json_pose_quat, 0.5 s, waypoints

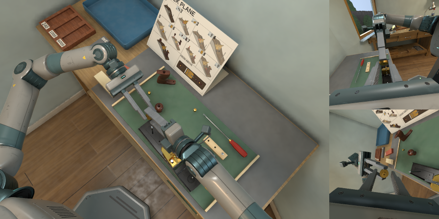R 544 -11 252, 25 87 -42, -11 -40 -91, 52. L 549 8 249, -25 -88 -40, -96 27 0, 31. Base. Camera 324 -221 1012, 32 23 -92, 57 -82 0
{"right": {"position": [0.544, -0.011, 0.252], "rotation": [0.534, -0.834, 0.116, -0.076], "gripper": 0.052}, "left": {"position": [0.549, 0.008, 0.249], "rotation": [0.438, 0.503, -0.667, 0.333], "gripper": 0.031}, "base": [0.000, 0.000, 0.000]}

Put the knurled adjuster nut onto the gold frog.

{"right": {"position": [0.526, -0.072, 0.242], "rotation": [0.452, -0.878, -0.041, -0.151], "gripper": 0.064}, "left": {"rotation": [0.437, 0.502, -0.667, 0.334], "gripper": 0.021}}
